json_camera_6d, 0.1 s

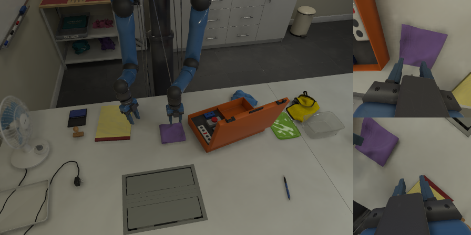R -238 11 1390, 22 76 61, -58 61 -55, 39. L -7 20 1455, 3 67 74, -98 15 -10, 46. Base. Camera 1182, 0 -67 -74
{"right": {"position": [-0.238, 0.011, 1.390], "rotation": [0.785, 0.236, -0.573, -0.580, 0.605, -0.545], "gripper": 0.039}, "left": {"position": [-0.007, 0.020, 1.455], "rotation": [0.181, 0.726, -0.664, -0.983, 0.150, -0.103], "gripper": 0.046}, "base": [0.000, 0.000, 0.000]}

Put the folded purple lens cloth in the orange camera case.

{"right": {"position": [-0.238, 0.011, 1.390], "rotation": [0.785, 0.236, -0.573, -0.580, 0.605, -0.545], "gripper": 0.039}, "left": {"position": [-0.030, 0.028, 1.458], "rotation": [0.177, 0.725, -0.666, -0.980, 0.189, -0.055], "gripper": 0.046}, "base": [0.000, 0.000, 0.000]}
